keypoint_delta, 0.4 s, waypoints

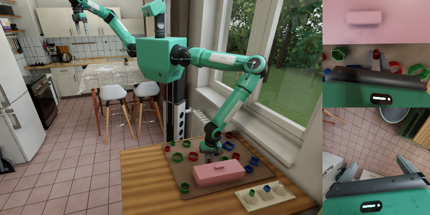R -554 48 1289, 0 100 0, 75 0 -66, 110. L 256 710 719, 0 100 0, -100 0 -1, 19. Base. Camera 757, -1 45 89, 100 2 0

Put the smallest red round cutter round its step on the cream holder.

R499500501500501500500501500 L549440472506500501494500500 B500500500
